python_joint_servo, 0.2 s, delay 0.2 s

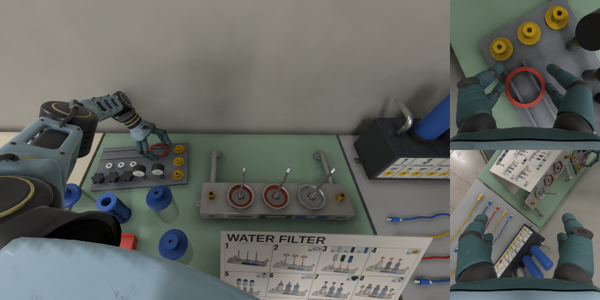R joints 35 106 -21 94 -47 96 115, 375 -435 1254, 12 47 -88, 34 81 48, 112, tips 19 -66 131, 19 66 131, -19 66 131, -19 -66 131. L joints 58 50 -103 27 144 -73 -42, 447 467 837, 0 -50 -87, -100 0 0, 65, tips 19 41 131, 19 -40 131, -19 -43 131, -19 43 131. Torso joints 811. Base. Head 25 54. Camera 119 31 1502, 53 25 -81, 42 -91 0
right.servo_j([0.619, 1.853, -0.371, 1.649, -0.824, 1.674, 2.010])
right.gripper.move(0.112)
right.move_thumb(0.019, -0.066, 0.131)
right.move_index(0.019, 0.066, 0.131)
right.move_middle(-0.019, 0.066, 0.131)
right.move_ring(-0.019, -0.066, 0.131)
left.servo_j([1.015, 0.874, -1.805, 0.464, 2.517, -1.277, -0.730])
left.gripper.move(0.065)
left.move_thumb(0.019, 0.041, 0.131)
left.move_index(0.019, -0.040, 0.131)
left.move_middle(-0.019, -0.043, 0.131)
left.move_ring(-0.019, 0.043, 0.131)
torso.move(0.811)
base.move(0.000, 0.000, 0.000)
head.move(0.434, 0.946)

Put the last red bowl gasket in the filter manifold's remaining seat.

right.servo_j([0.620, 1.854, -0.373, 1.650, -0.823, 1.673, 2.009])
left.servo_j([1.081, 0.974, -1.820, 0.637, 2.471, -1.244, -0.660])
left.move_index(0.019, -0.041, 0.131)
left.move_middle(-0.019, -0.039, 0.131)
left.move_ring(-0.019, 0.039, 0.131)
